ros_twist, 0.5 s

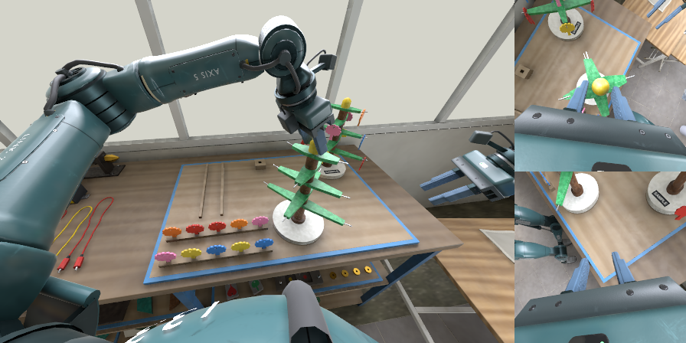R 513 -367 194, 4 58 -82, 100 -7 0, 42. L 475 -38 326, 29 -41 -86, -81 -58 1, 42. Base. Camera 113 18 526, 75 16 -64, 21 -98 0

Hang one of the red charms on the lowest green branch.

right_twist: {linear: {x: 0.000, y: 0.000, z: 0.000}, angular: {x: 0.00, y: 0.00, z: 0.00}}
right_gripper: {position: 0.042}
left_twist: {linear: {x: -0.024, y: 0.034, z: 0.068}, angular: {x: 0.00, y: 0.00, z: 0.00}}
left_gripper: {position: 0.043}
cmd_vel: {linear: {x: 0.000, y: 0.000}, angular: {z: 0.000}}
